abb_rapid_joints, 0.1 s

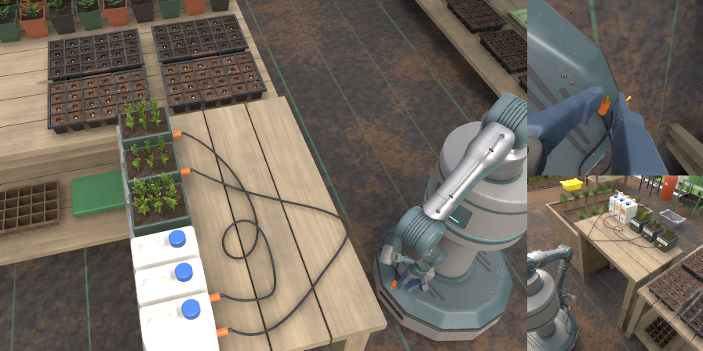R joints -11 111 106 14 -46 129, 241 -3 233, 17 -14 -97, 77 -60 22, 20. Torso joints 53. Base. Camera 1178 537 1973, -34 -56 -76, -86 52 0
MoveAbsJ [-11.0,110.8,106.3,14.0,-46.3,128.6], vmax, fine, tool0;
g_MoveTo 19.9;
Set_torso [52.9];
Set_base [0.0,0.0,0.0];

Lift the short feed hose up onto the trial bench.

MoveAbsJ [-8.4,110.8,105.0,11.4,-43.4,128.2], vmax, fine, tool0;
Set_base [-0.1,0.0,0.0];
